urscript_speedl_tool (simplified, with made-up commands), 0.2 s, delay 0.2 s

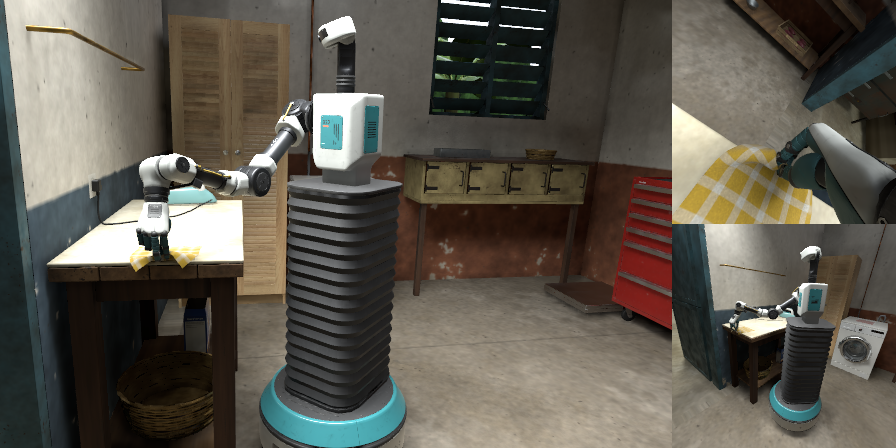R -446 357 1172, -6 97 25, 19 25 -95, 0, tips 13 46 124, 25 51 126, 6 62 124, -10 40 64, -21 39 57. Camera 1228, 1 21 98, 100 -4 0

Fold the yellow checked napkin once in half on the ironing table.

speedl(in_tool([-0.003, -0.016, -0.011, -0.56, 0.02, 0.00]), a=5)
rq_move(255)
set_thumb([0.000, 0.000, 0.000])
set_index([0.000, 0.000, 0.000])
set_middle([0.000, 0.000, 0.000])
set_ring([0.000, 0.000, -0.009])
set_little([0.000, 0.000, 0.000])
